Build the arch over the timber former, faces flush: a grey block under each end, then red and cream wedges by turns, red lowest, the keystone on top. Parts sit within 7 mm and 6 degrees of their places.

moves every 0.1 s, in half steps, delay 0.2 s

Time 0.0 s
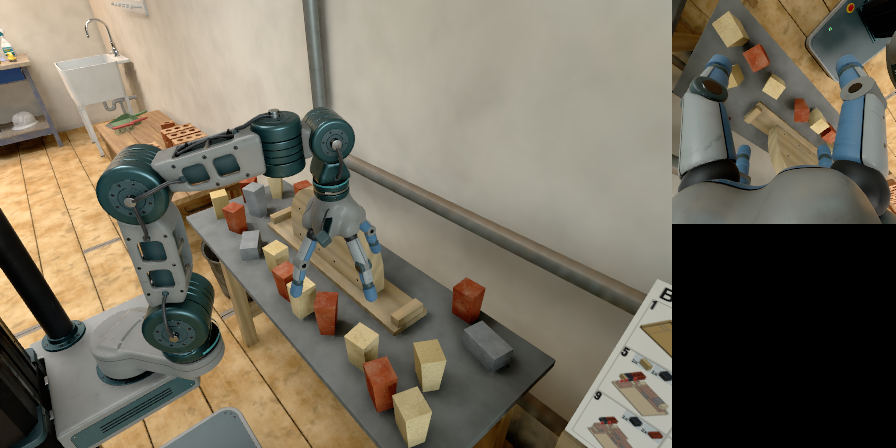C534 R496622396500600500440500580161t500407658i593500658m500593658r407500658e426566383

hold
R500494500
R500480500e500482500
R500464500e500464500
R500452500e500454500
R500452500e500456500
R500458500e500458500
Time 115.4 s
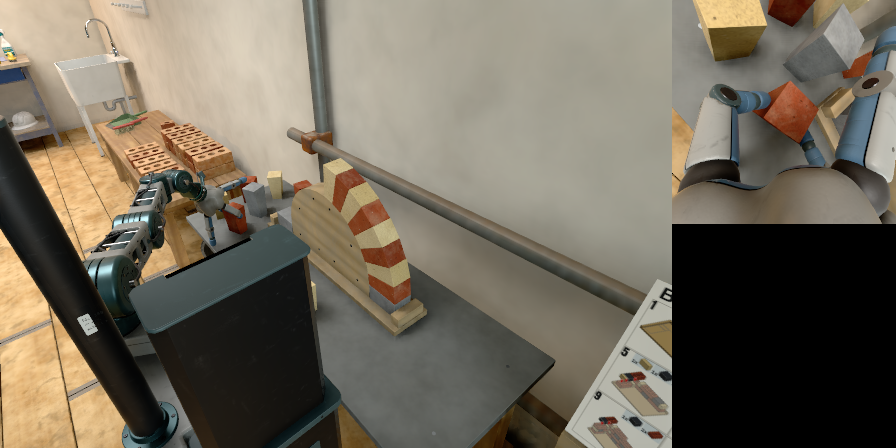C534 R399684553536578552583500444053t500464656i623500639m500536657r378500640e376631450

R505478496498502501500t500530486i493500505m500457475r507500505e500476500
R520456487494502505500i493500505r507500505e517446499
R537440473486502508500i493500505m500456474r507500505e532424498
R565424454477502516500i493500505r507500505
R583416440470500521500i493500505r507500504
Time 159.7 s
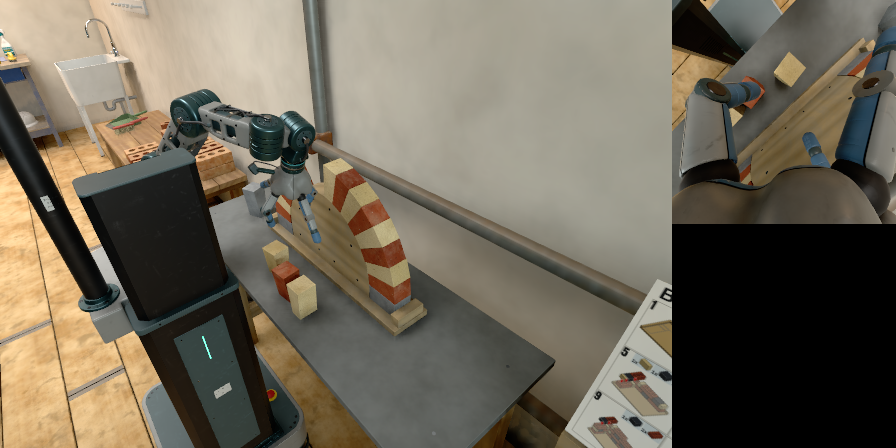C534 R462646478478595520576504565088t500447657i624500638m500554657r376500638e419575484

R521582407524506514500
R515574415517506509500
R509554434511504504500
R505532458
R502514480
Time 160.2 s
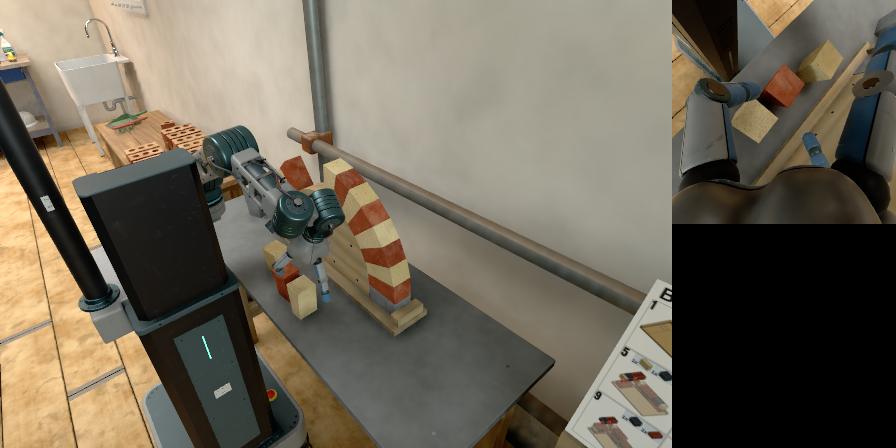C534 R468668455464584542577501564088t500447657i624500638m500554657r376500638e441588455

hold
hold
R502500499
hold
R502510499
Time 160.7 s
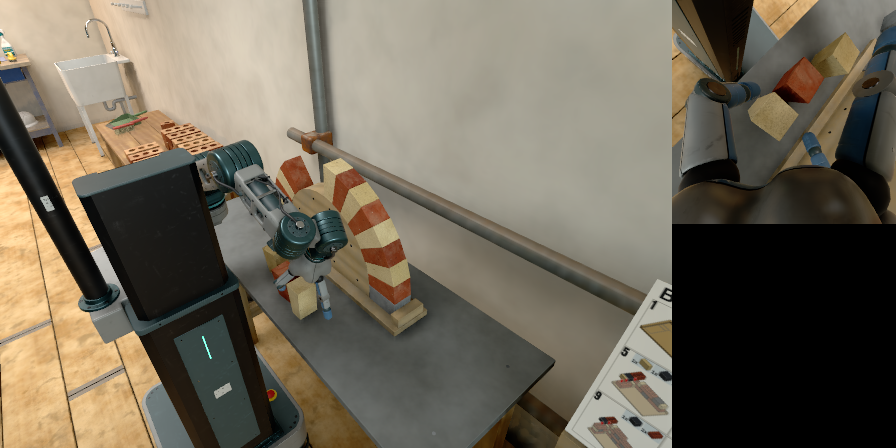C534 R468672449464583543577500563088t500447657i624500638m500554657r376500638e443592450

R502528499
R502542499
R502548499
R500542500
R500532500
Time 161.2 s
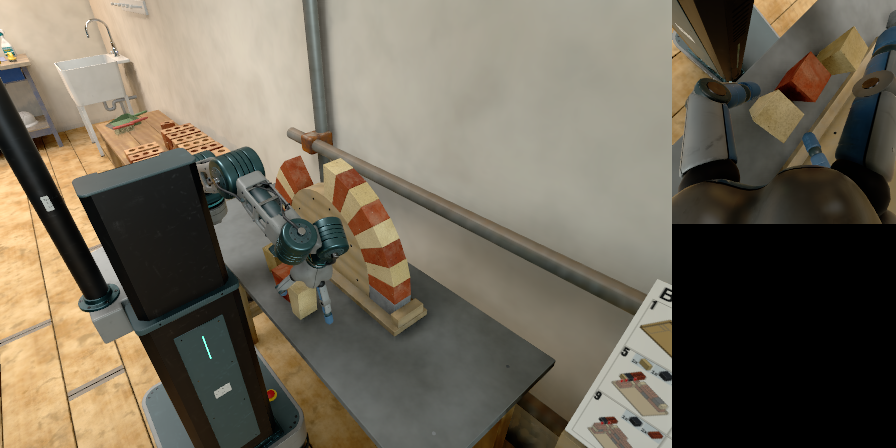C534 R469678449464583543577500563088t500447657i624500638m500554657r376500638e443597449

R500518500
hold
R500502500
hold
hold
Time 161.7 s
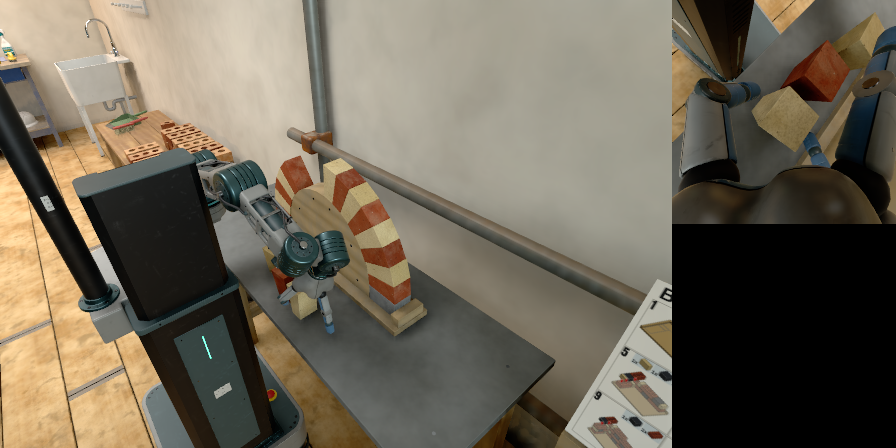C534 R469685449464583543577500563088t500447657i624500638m500554657r376500638e443604450

Rt500506500m500494500
Rt500512500m500488500
Rt500512500m500488500
Rt500512500m500488500
Rt500512500m500488500
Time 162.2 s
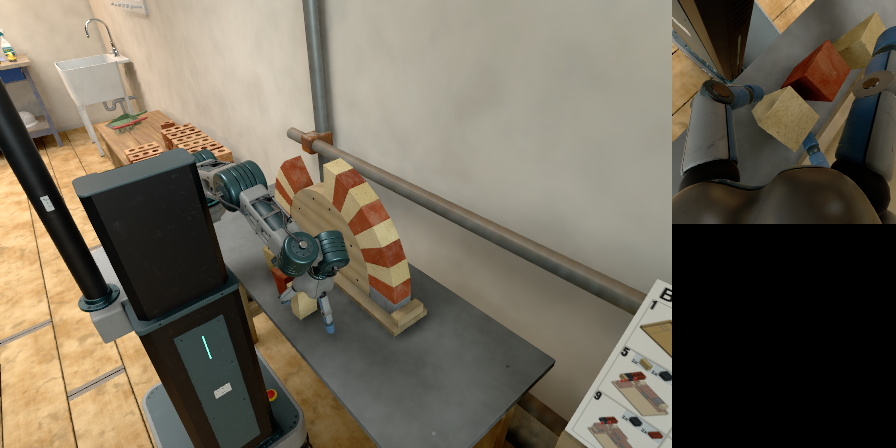C534 R469685449465583543577500563073t500455658i624500638m500547657r376500638e443604450

Rt500505500m500489500
Rt500500499m500495500
Rt500508497m500491497r501500501
Rt500520492i497500503m500474488r505500505
Rt500531486i493500506m500460477r507500506
R500498500t500533484i493500506m500455473r507500506
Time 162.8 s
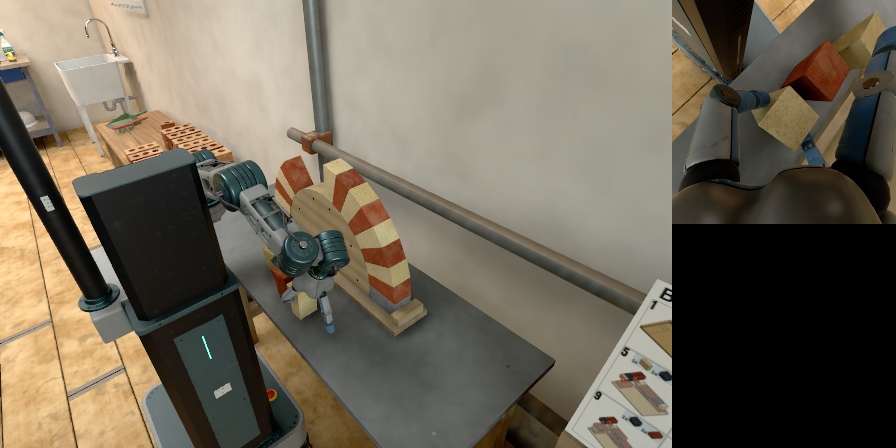C534 R469685449465583543577500563055t500463657i624500638m500536658r376500638e443604450

R500488500i493500506r507500505
R502474503497498500500i493500505r507500505
R505444513492496496500i493500505r507500505
R508414529487496493500i493500505r507500505
R509390547481494489500t500531485i493500505r507500505
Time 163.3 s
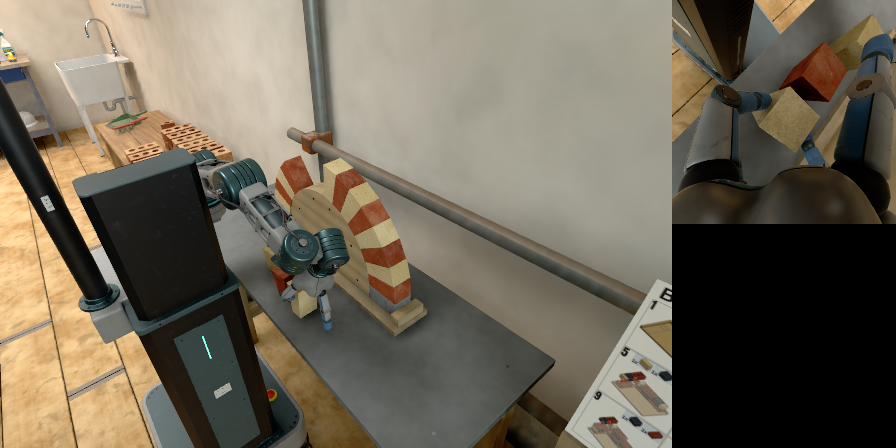C534 R469682449465584542577501564051t500465657i614500647m500535657r387500647e442600452

R505384562479494486500i493500505r507500504
R496386576479494486500i496500502r506500503
R484392584480496485500i501500500
R472402591485500487500i504500498r505500502
R463410595487502487500r505500503
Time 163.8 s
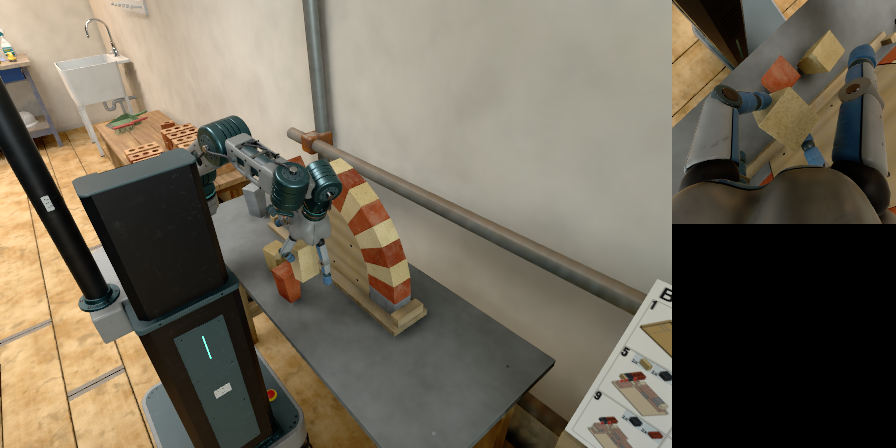C534 R471657462473593526574503567051t500465657i606500652m500535657r396500653e433582470

R460414598489502486500
R461414599487502487500
R468416601487502487500
R476420603487504487500
R488436601487504487500m500455473r499500499
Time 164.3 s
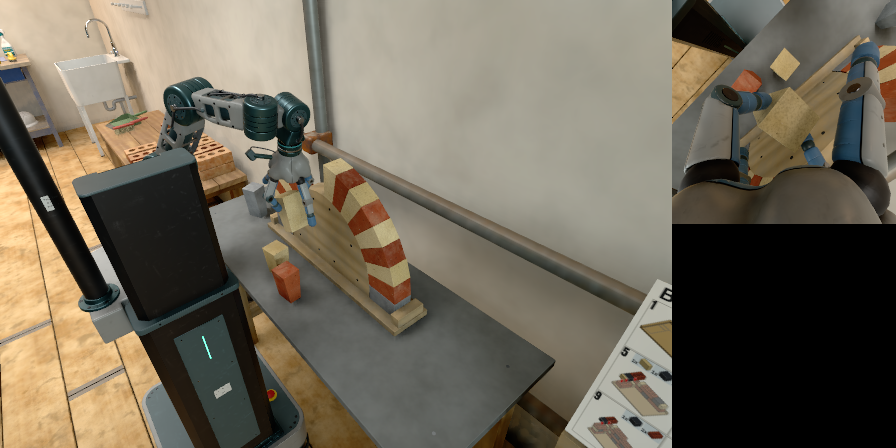C534 R461631489487598512575502566051t500465657i609500650m500535657r402500656e406563497

R497452591490504490500
R505474568493504495500
R508488539498504497500r501500500
R505496519
hold
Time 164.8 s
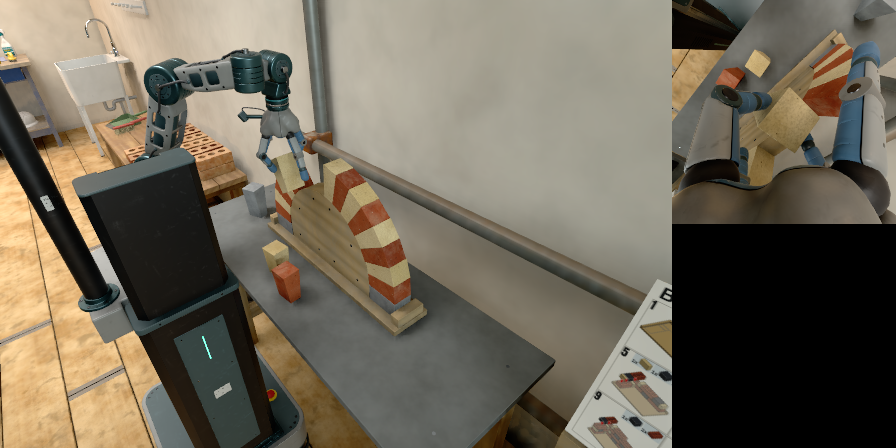C534 R460619510496600503578501563051t500465657i609500650m500535657r401500655e398559507

hold
hold
hold
hold
R504500512
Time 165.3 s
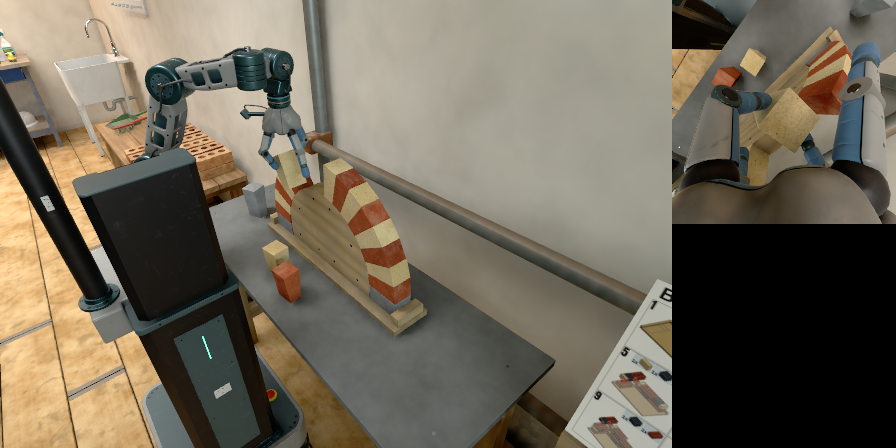C534 R460619512497600504578500562051t500465657i609500650m500535657r403500656e398559508

R511504527499502498500
R525510552499504498500
R533514565499506498500
R533510558
R524506540
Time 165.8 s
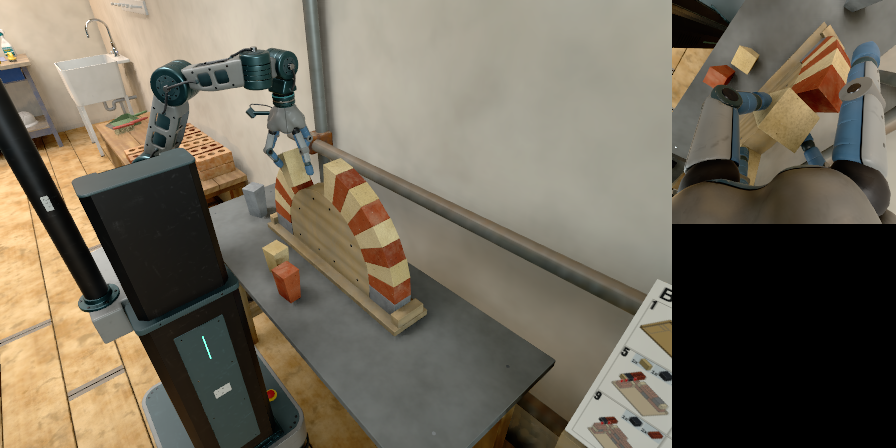C534 R465621522497600503580501560051t500465657i609500650m500535657r403500656e402562511

R512510516
R504518502
R498520501500500497500
R497518502
R495514504499500498500
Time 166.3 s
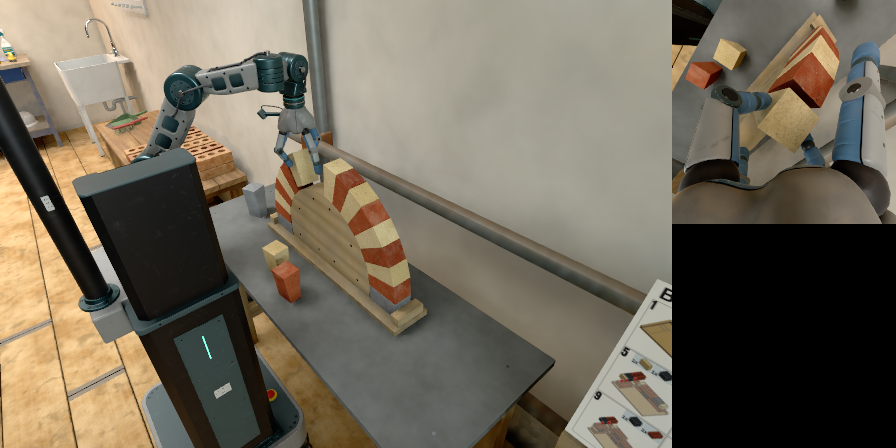C534 R468626527498600503580500560051t500465657i609500650m500535657r403500656e405566513

R495510504
R495508504
R497504502
R498504504
Rm500455472
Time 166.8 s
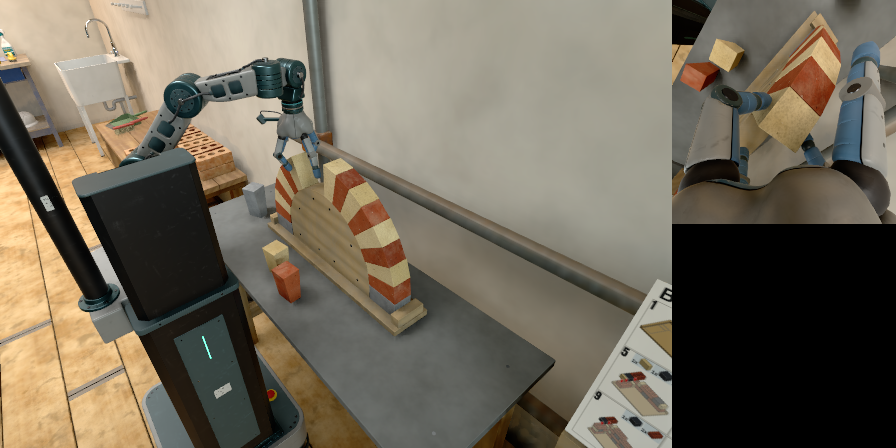C534 R467628528499600503580500560051t500465657i609500650m500535657r403500656e403570513

R498502501
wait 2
R500504500t500516494m500475489
R502502499t500499500m500499500
R505494493500506500500t500498500m500502500
R510486484502514499500t500496500m500504500
R513476472504530499500t500490500i504500497m500510500r492500496
R513470462508548497500t500482500i507500495m500519499r483500490
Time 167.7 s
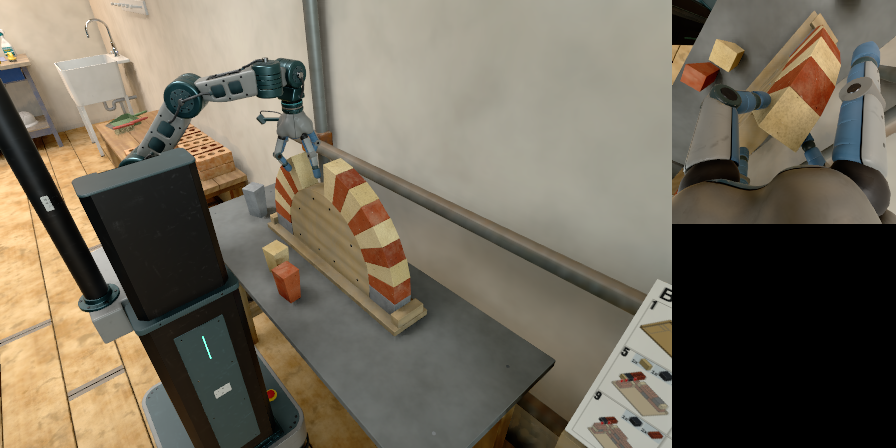C534 R468628527499600503582499557056t500463657i609500650m500537658r403500656e403569512

R509472450509560495500t500486501m500514500r482500489
R500478439511564494500t500493500i506500495m500508500r483500488
R488486420512564496500t500499500i506500495r488500491
R476496402513560497500i506500495
R467512389513554500500i505500495r495500496
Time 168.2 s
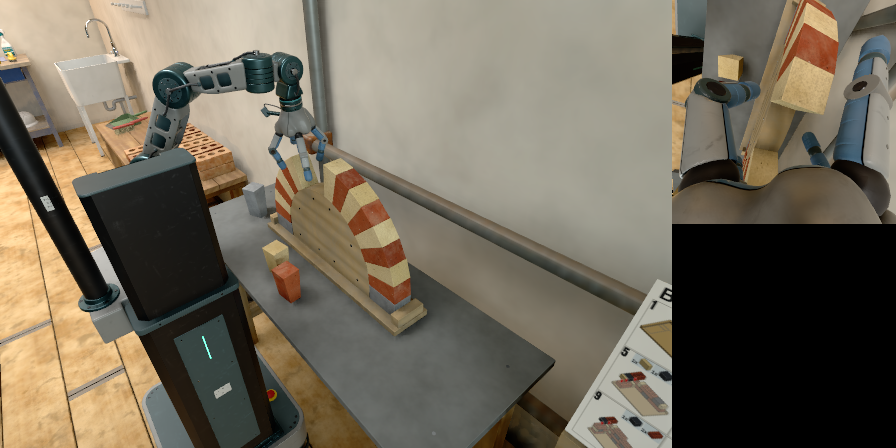C534 R470621515505599510599493513089t500446657i616500645m500554657r383500644e398560508

R458528385511546501500i505500496
R453550392507542502500
R453570405502540506500e474492493
R458590421496540508500e494488505
R471602434491540512500e512494503
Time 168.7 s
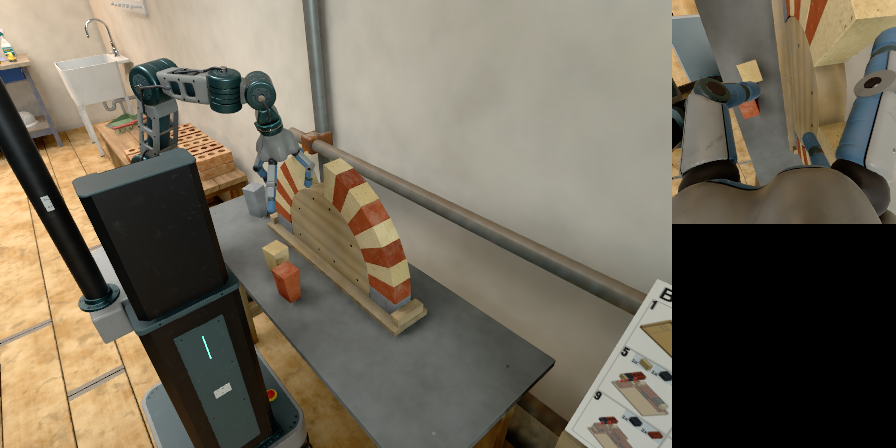C534 R460629487511598516594495467089t500447657i624500638m500554658r376500638e389557501

R482612445487542515500
R494616454484542515500
R503616462484538515500
R508606468486530511500
R507580477491518507500
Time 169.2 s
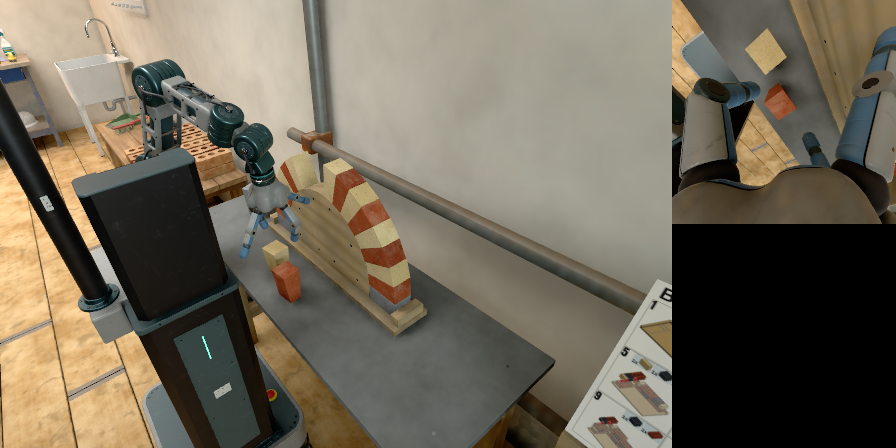C534 R455657471504600506576501435089t500447657i624500638m500554658r376500638e399560498

R503550485
R503522495497500500500
R502506499
R501502502
hold
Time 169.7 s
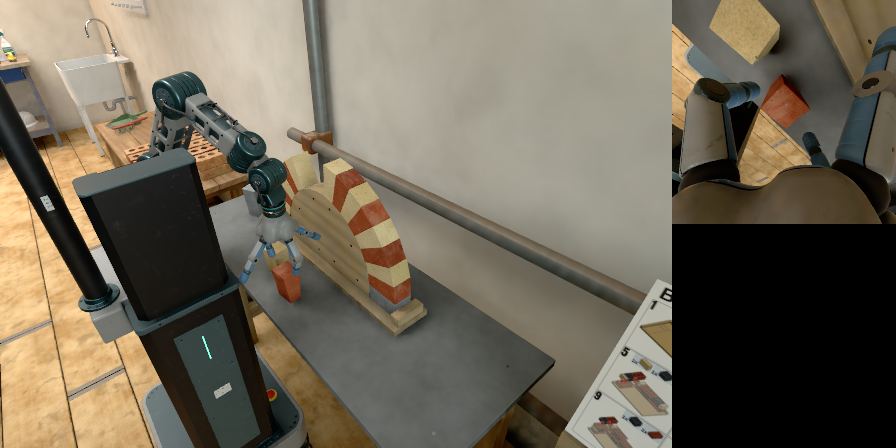C534 R456672466500600501568501426089t500447657i624500638m500554658r376500638e406565495

hold
R501516502
R501532502
R500542500
R500540500
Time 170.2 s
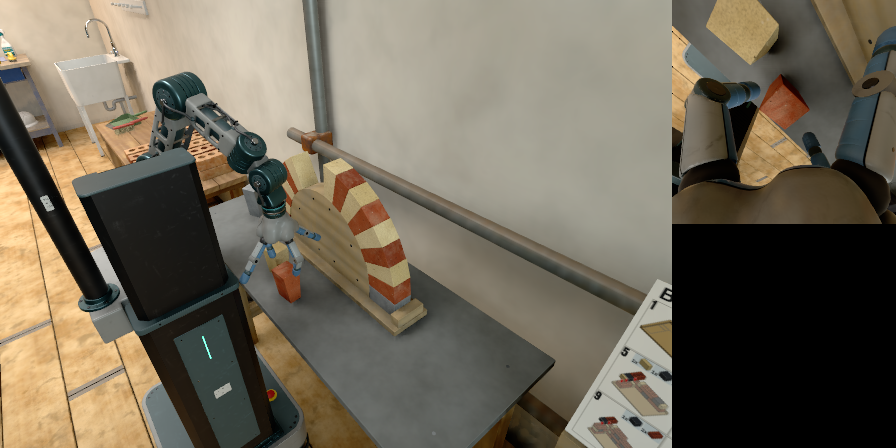C534 R456673466500600500568500426089t500447657i624500638m500554658r376500638e406565494

R500532500
R500522500
R500512500
hold
hold
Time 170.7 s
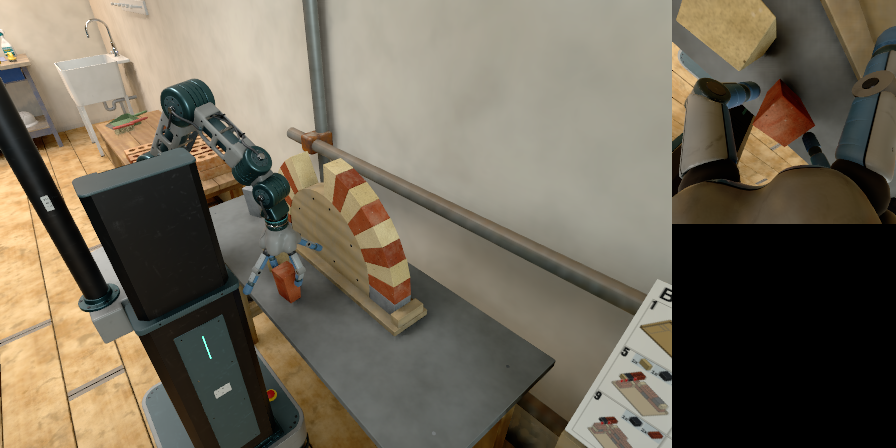C534 R456683466500600500568501427089t500447657i624500638m500554658r376500638e410569492

hold
Rt500512500m500488500
hold
Rt500512500m500488500
Rt500512500m500487500
Rt500505500m500494500
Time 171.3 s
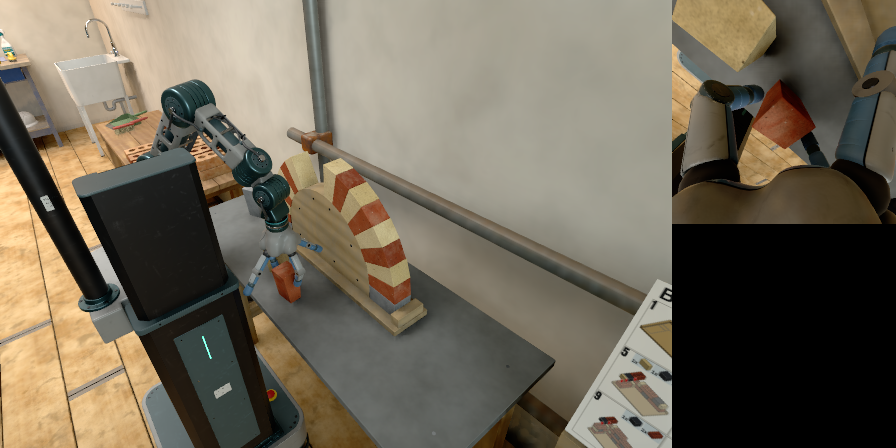C534 R456683466500600500568500427069t500457657i624500638m500545658r376500638e411569492

Rt500508498i499500501m500486496r502500502
Rt500518492i496500504m500472487r506500505
Rt500529486i493500506m500457476r507500506
R500494500t500530485i493500506m500456474r507500506
R500486500500498500500i493500506m500455474r507500505
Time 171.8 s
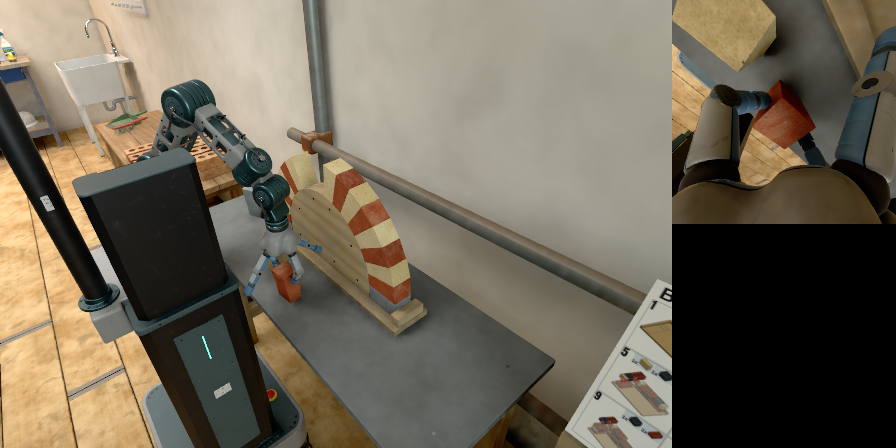C534 R456683466500600500568500427052t500465656i622500640m500536657r379500641e411569492

R501464507498490501500i493500505r507500505
R502438516495476504500i493500505r507500505
R503414526491462507500i494500504r507500505
R503404536489452509500i493500505r507500505
R505402545487446510500
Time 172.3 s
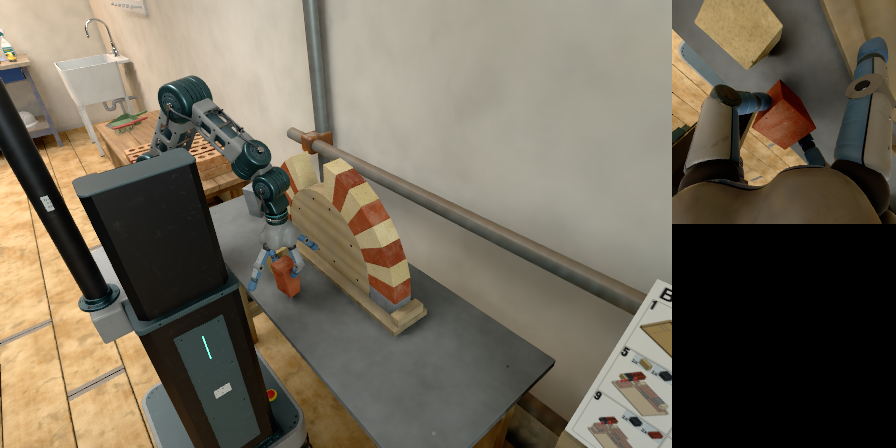C534 R456677467499600499574500432051t500466656i612500648m500536657r389500648e408566495

R503404549486442508500r502500501
R502402554486444508500i501500499r498500499
R500402558488446507500i503500498
R504402563488448504500r500500499
R503402566488448501500i499500500r499500499
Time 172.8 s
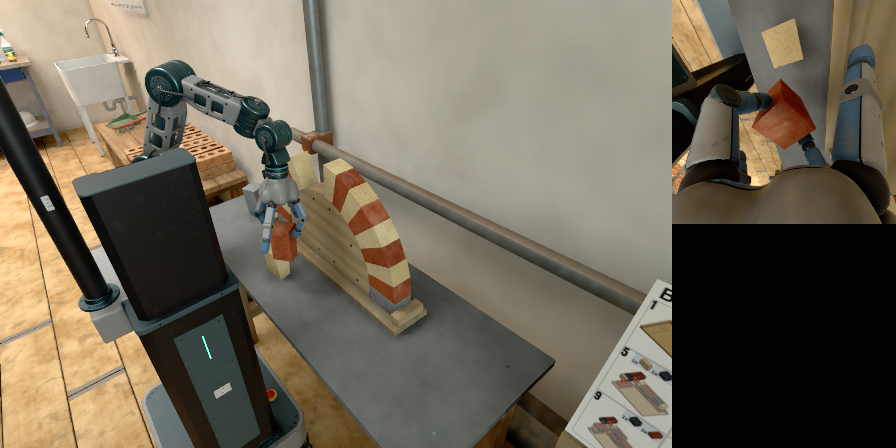C534 R457652478496599486597501474051t500466656i606500652m500536657r395500652e397559508

R506404569492450499500
R510408571493450498500i498500501r504500502
R513416569493452498500i495500503
R518428565490456497500
R518446552492466496500r505500502
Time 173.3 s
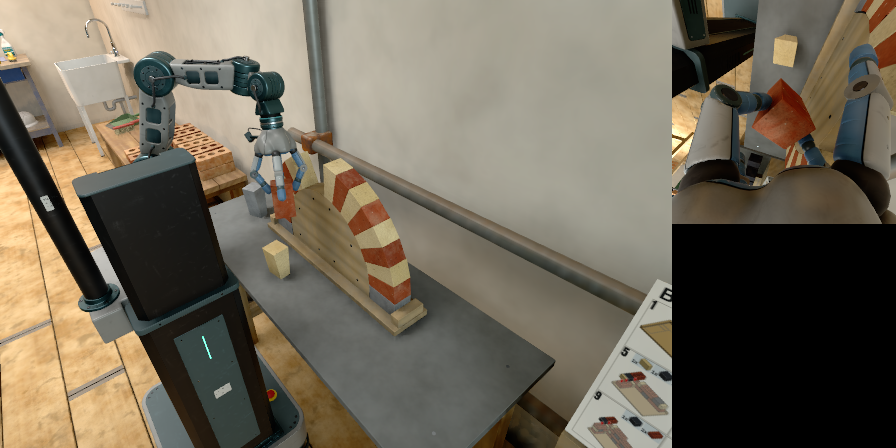C534 R458625497506597477597500525051t500466656i606500652m500536657r395500652e387555517

R516466536493478498500
R510482520496488498500m500455473r505500502
R505492509
hold
R499498498
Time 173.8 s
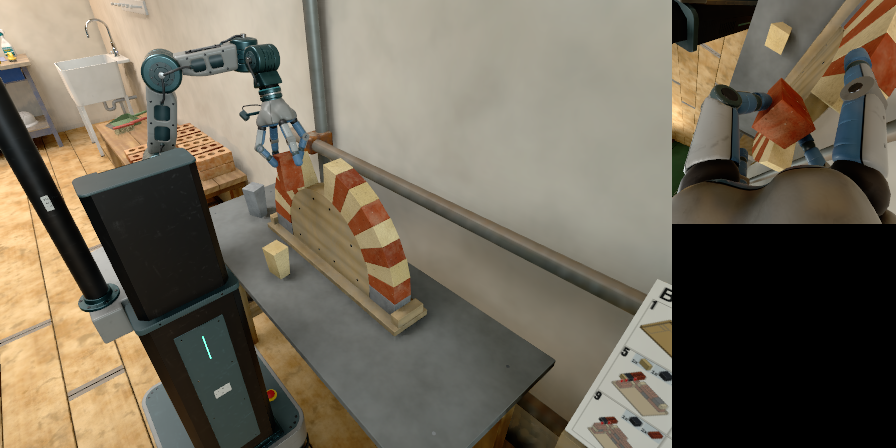C534 R462615507514596474589499546051t500466656i602500654m500536657r401500655e389555520

hold
Rt500527489i508500494r491500495
Ri511500492r483500490
Ri514500491r483500489
Ri516500488r483500488
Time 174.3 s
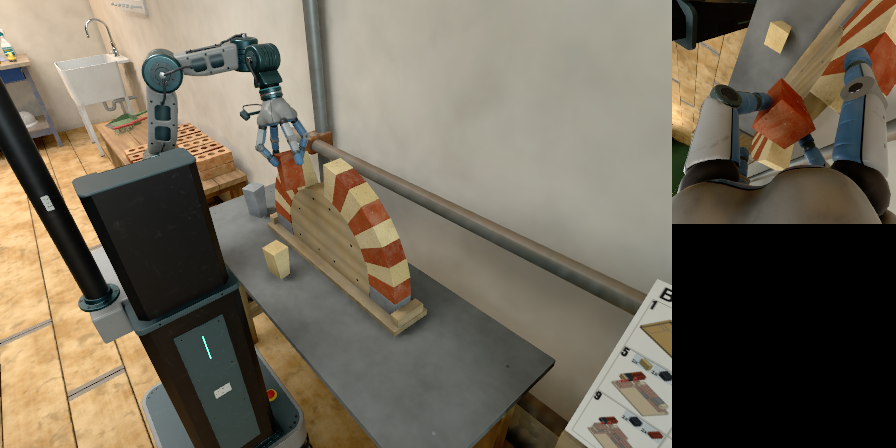C534 R462615507514596474589500546051t500466656i603500654m500536657r401500655e389555520

Ri514500489r485500488
Ri508500493m500456474
Ri506500494
hold
hold
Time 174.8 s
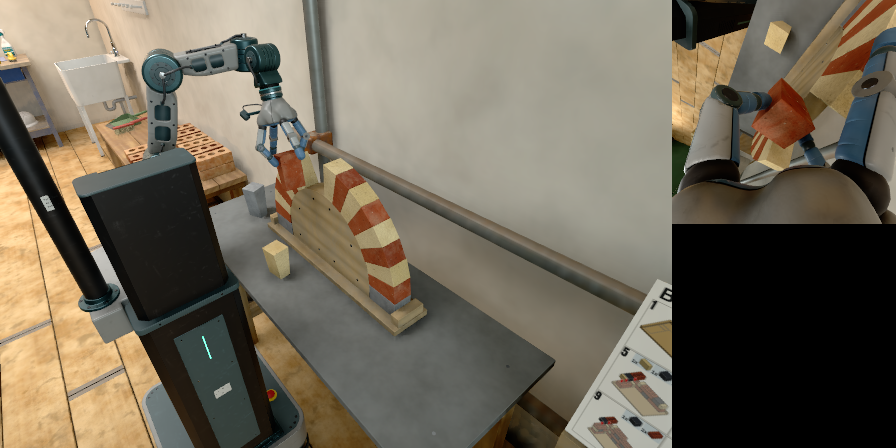C534 R462615507514596474589499546051t500465657i624500638m500535657r376500637e389555520

hold
R506492511497494500500
R514486525496486498500
R535484544492480496500
R549486553491480495500
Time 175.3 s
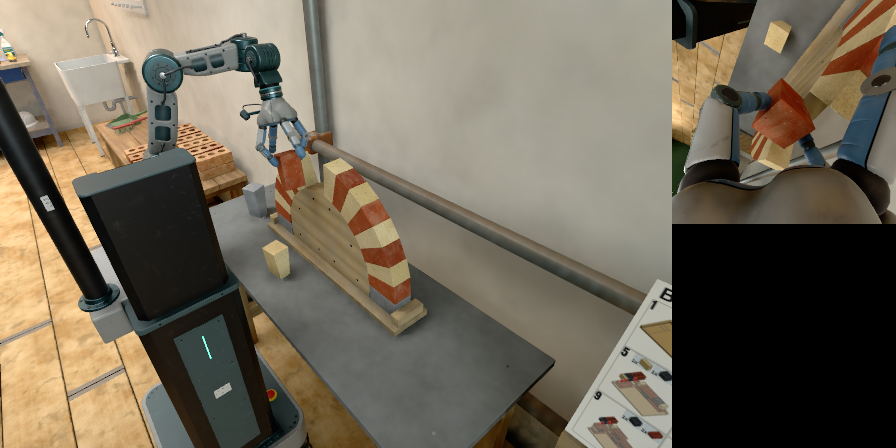C534 R463614509515595473587500549051t500465657i627500635m500535657r375500636e390555521

R550494545495486497500
R539502528498492497500
R520512510499498498500
R507522499
R500530497
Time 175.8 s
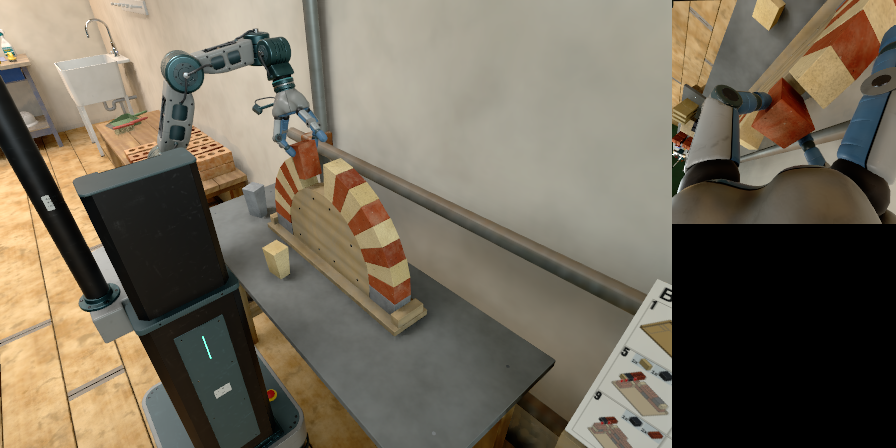C534 R473613519521593471580500559051t500465657i627500635m500535657r375500636e399557525

R497530500500500500500
R494526505497500500500
R492518509
R492508509
R494504505
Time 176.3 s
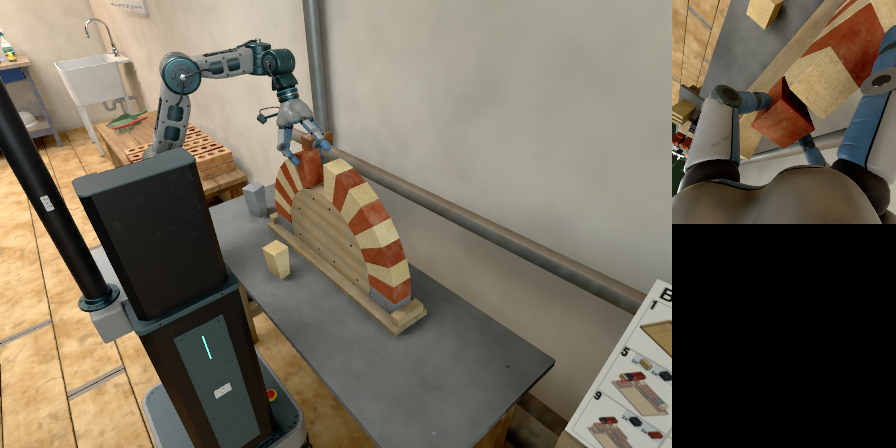C534 R474621519521593470581501559051t500465657i627500635m500535657r375500636e396558526

R495502504
hold
R498500501501500502500
hold
hold
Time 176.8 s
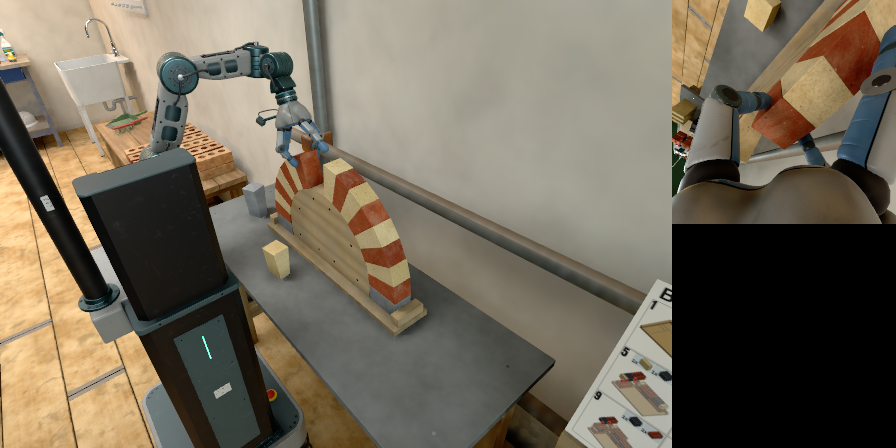C534 R473621520522593470581501559051t500465657i627500635m500535657r375500636e395558526

R498502501t500514495m500476490
R497500502t500501500m500501500
R495494507t500498500m500502500
R491484512501498502500t500496500m500504500
R480466516503488500500t500489500i499500501m500509500r500500501
R467456513504476502500t500481500i498500502m500516500r501500501
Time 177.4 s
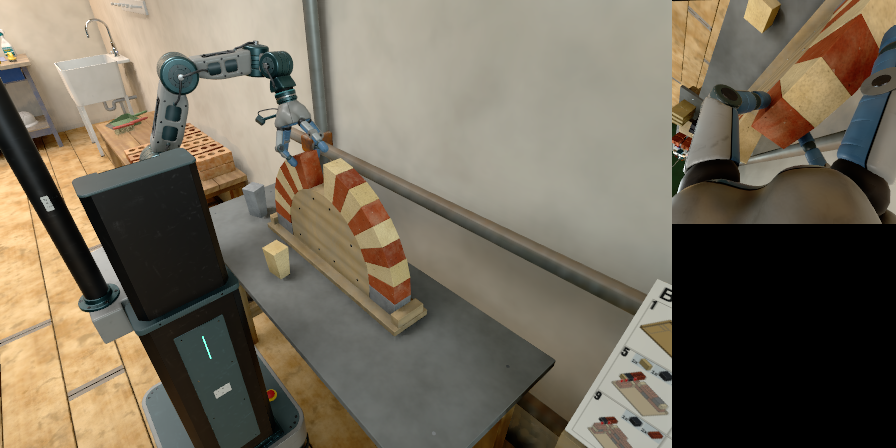C534 R472620522521593470580501559057t500462657i627500635m500538657r375500636e395558527

R452462500507462505500t500486500m500513500
R446478483509452508500t500493500i498500502r501500501
R441496470509448511500
R438512460506448511500
R435530449503448513500
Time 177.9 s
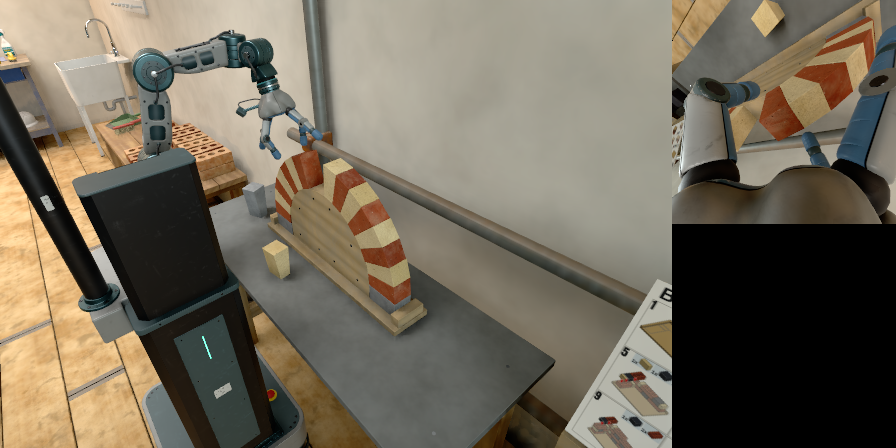C534 R462613521524595482559500581088t500446657i625500637m500553657r375500637e382554521

R432546439501448517500
R437562432499448518500
R445576433498448517500
R456588438500448516500
R468594443501448514500
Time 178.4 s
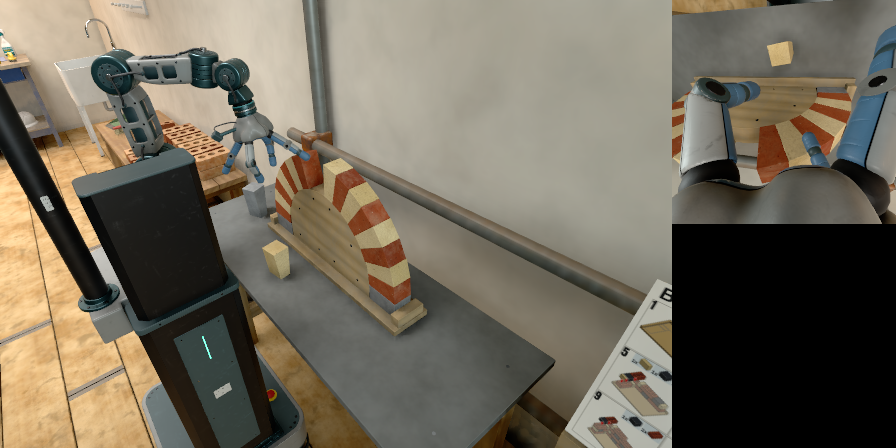C534 R444627505516599494509505600088t500446657i624500638m500553657r375500637e362553515

R482594451501446514500
R491594459500444513500e560498479
R498592468500440510500
R500590474499440508500
R508588478498446507500
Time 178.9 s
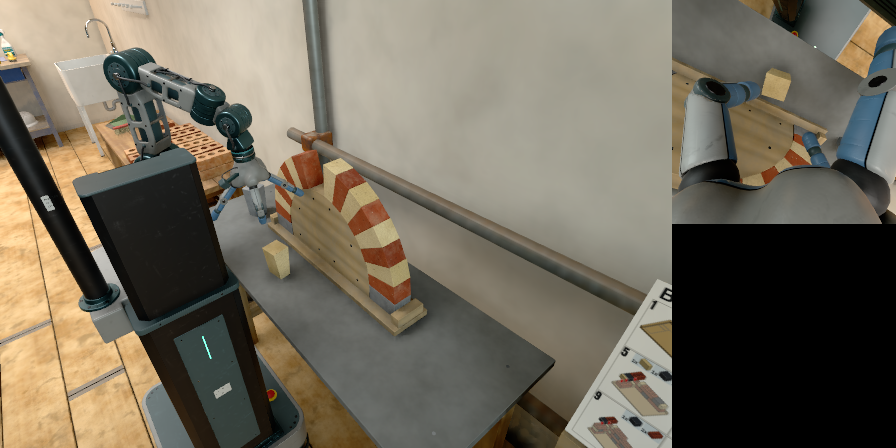C534 R439650493506600500463502593088t500446657i624500638m500553657r375500637e372552514

R508588481497454505500
R502568483497470502500
R500544487498486501500
R502522493
hold
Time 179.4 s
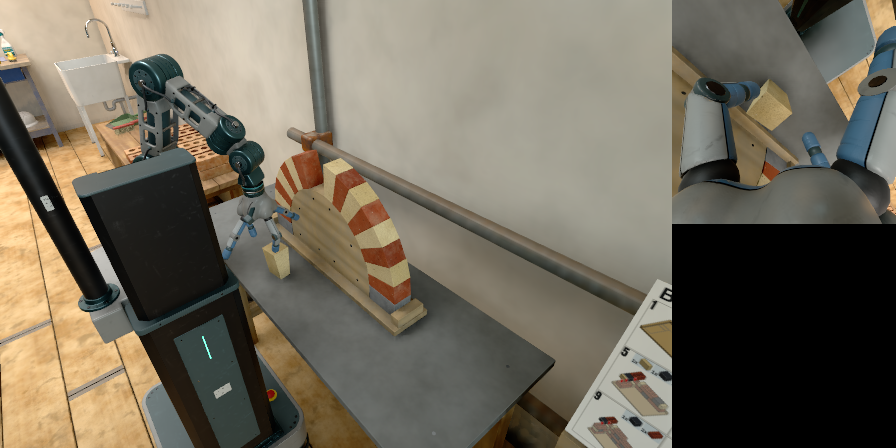C534 R439671488499600501429499571088t500446657i624500638m500553657r375500637e391556506

R500500500
hold
hold
Rt500498501i498500502m500502501r502500502
Rt500488503i491500508m500512503r509500508
Rt500477503i481500514m500526503r520500514
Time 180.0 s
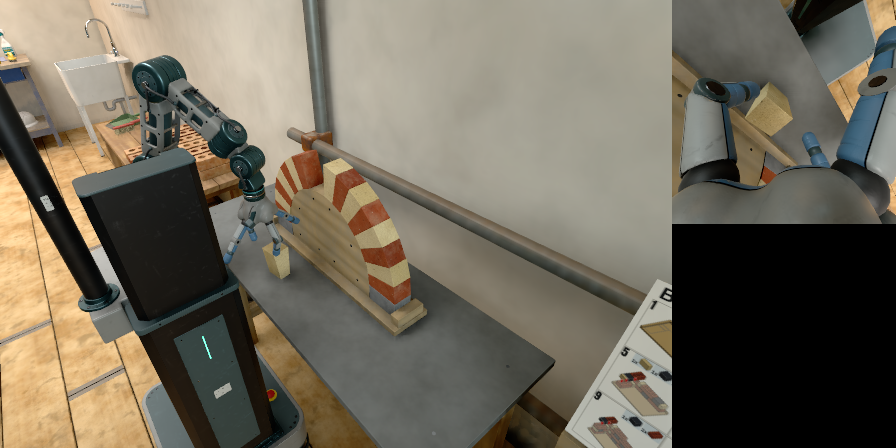C534 R440672488500600501430499571089t500446657i624500638m500554657r376500638e392557506

Rt500469501i474500517m500531501r526500517
Rt500473497i477500513m500529497r523500513
Rt500483497
Rm500510498
hold
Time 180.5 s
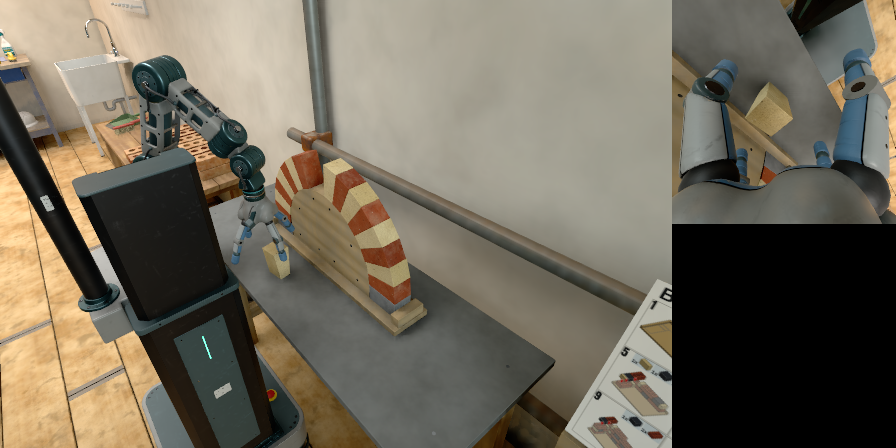C534 R440672488500600501430499571161t500409658i596500656m500590658r404500656e392557506

hold
R501500502t500512500i487500500m500488500r513500500
R504500502
R512498509t500510499i488500500r511500500
R522496516t500510499i489500499m500490499r511500499
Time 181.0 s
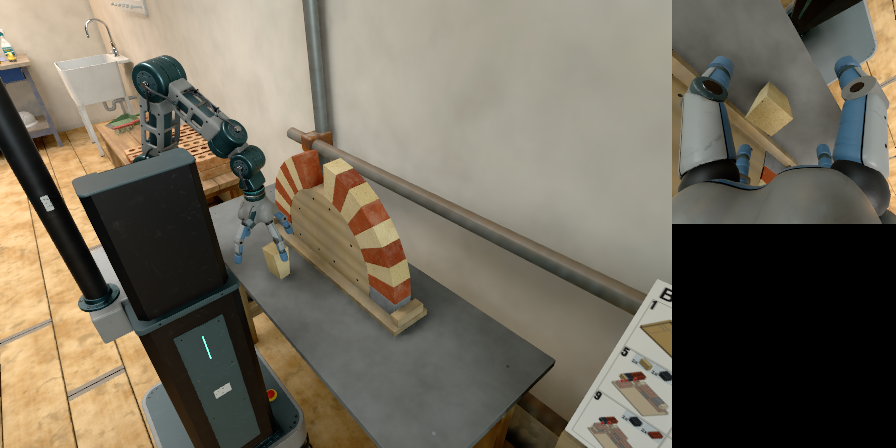C534 R440672488500600501430499571150t500416658i585500658m500585658r415500658e392557506

R528496519t500511500i488500500m500489500r512500500
R528500519t500512500i488500500m500489500r512500500
R517518512499502498500t500512500i488500500m500489500r512500500
R505538503t500511500i488500500m500489500r512500500
R498550501t500512500i488500500m500489500r512500500
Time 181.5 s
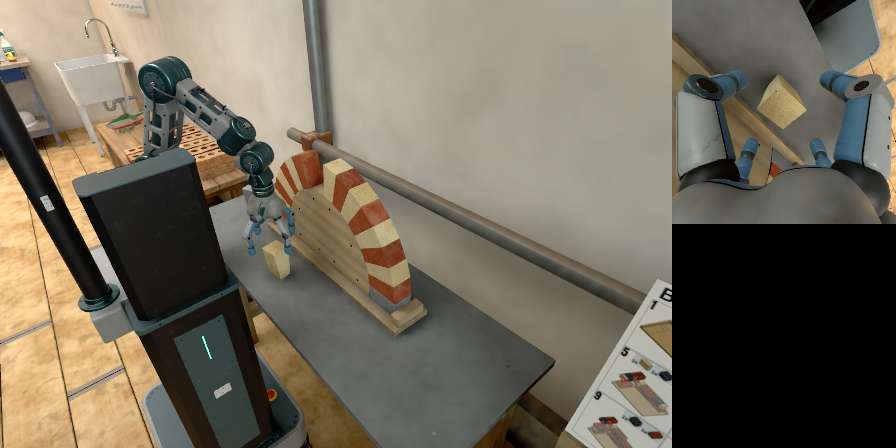C534 R446673492500600500430500571119t500432658i568500658m500570658r431500658e396558507

R498548501t500510500i489500500m500489500r512500500
R500538500t500505500i495500500m500490500r505500500
R500526500t500503500i495500500m500495500r505500500
R500514500t500501500i499500500m500500499r501500500
R500504500t500506499i492500499m500494499r508500499
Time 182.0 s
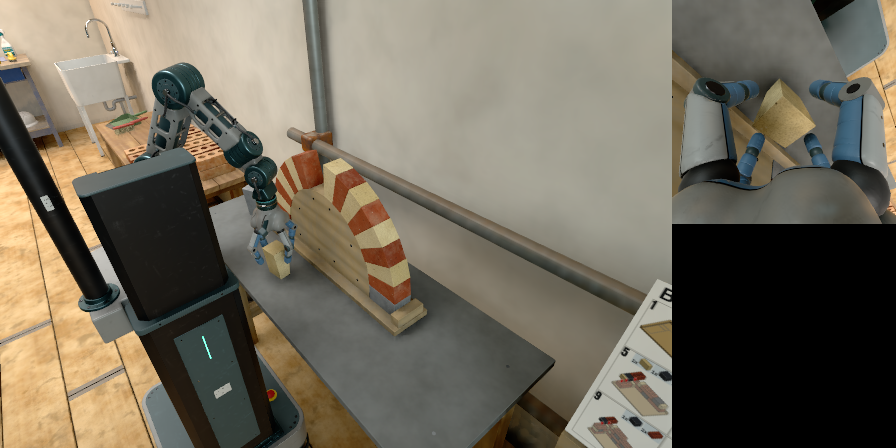C534 R446684492500600500430500572092t500445658i556500658m500556658r444500658e403562505

Rt500501500i499500500m500499500r501500500
Rt500506499i491500499m500490499r509500499
Rt500498500i502500500m500500501r498500500
Rt500512500i489500500m500489500r511500500
Ri489500500m500489500r511500500
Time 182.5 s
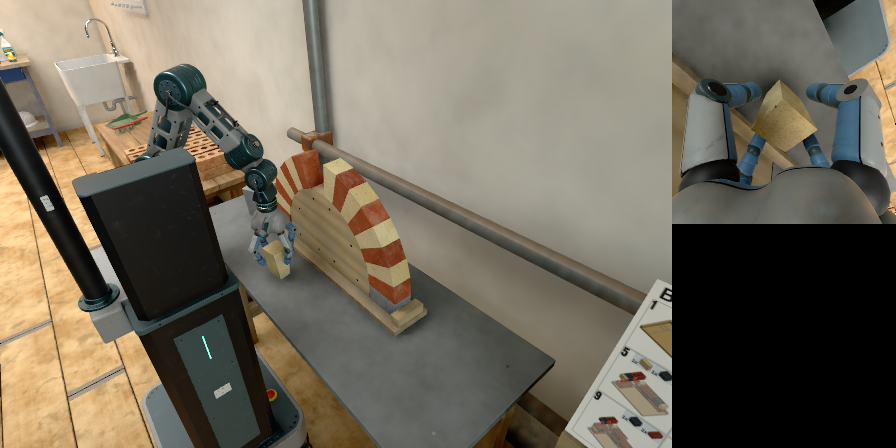C534 R446684492500600500430500572081t500450657i549500657m500550657r451500657e404562504

Rt500512500m500488500r512500500
Rt500512500i489500500m500488500r512500500
Rt500503499i495500499m500495499r504500499
Rt500512496i481500494m500481494r518500494
Rt500522490i467500484m500465483r532500484
